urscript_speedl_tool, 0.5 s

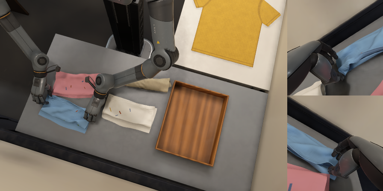R -520 1131 218, 5 93 -38, -31 -35 -89, 29, tips 17 24 123, 26 69 124, 6 70 125, -15 69 121. L -284 1138 135, -24 93 -29, 30 35 89, 41, tips 19 -16 124, 26 -78 125, 6 -69 125, -15 -69 121. Base. Camera 1165, 0 98 20, 100 0 0

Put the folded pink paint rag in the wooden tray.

speedl(in_tool([0.001, -0.003, -0.002, 0.02, -0.01, 0.00]), a=5) # right
rq_move(179) # right
set_thumb([0.000, 0.000, 0.000]) # right
set_index([0.000, 0.000, 0.000]) # right
set_middle([0.000, -0.002, 0.000]) # right
set_ring([0.000, 0.000, 0.000]) # right
speedl(in_tool([0.000, 0.004, -0.004, -0.02, -0.01, 0.00]), a=5) # left
rq_move(181) # left
set_thumb([-0.001, -0.006, 0.000]) # left
set_index([-0.001, 0.003, 0.000]) # left
set_middle([0.000, 0.000, 0.000]) # left
set_ring([0.000, 0.000, 0.000]) # left
set_base([0.000, 0.000, 0.000])
